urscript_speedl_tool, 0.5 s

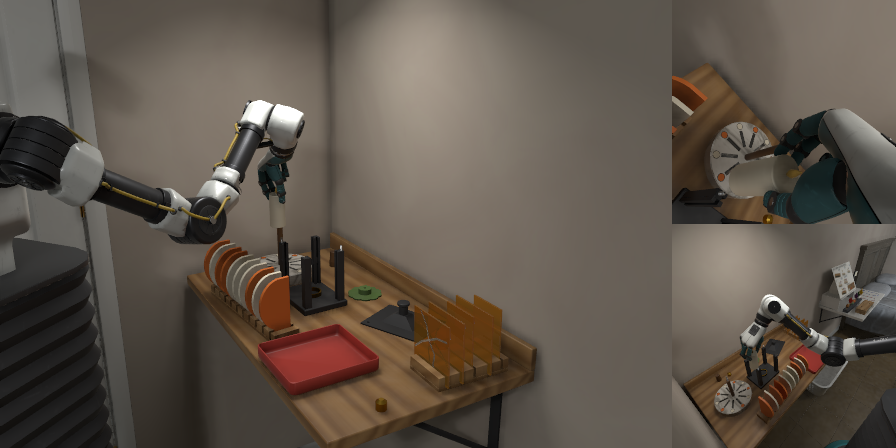R -152 398 1502, 17 98 11, -57 0 82, 32, tips 14 27 126, 23 74 125, 3 74 124, -10 40 66, -22 39 60. Base. Camera 666, 0 30 95, 100 1 0

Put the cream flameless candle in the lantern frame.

speedl(in_tool([-0.080, -0.154, 0.013, 0.03, -0.01, 0.15]), a=5)
rq_move(209)
set_thumb([0.000, 0.000, 0.000])
set_index([0.000, 0.000, 0.000])
set_middle([0.000, 0.000, 0.000])
set_ring([0.000, 0.000, 0.000])
set_little([0.000, 0.000, 0.000])
set_base([0.000, 0.000, 0.000])
